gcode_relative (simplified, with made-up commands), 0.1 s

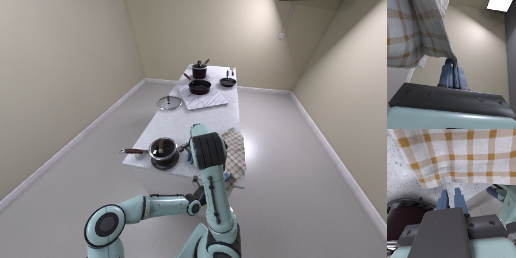R 309 -374 941, 2 21 -98, -99 11 0, 16. L 88 -399 998, -19 -98 -11, -2 -11 99, 5. Camera 10 -61 1623, 48 -54 -69, -75 -67 0

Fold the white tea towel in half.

T1 G91 G1 X-0.8 Y1.1 Z-2.2
T2 G91 G1 X2.5 Y-0.8 Z8.3 A0.0 B0.0 C0.0 S0.1
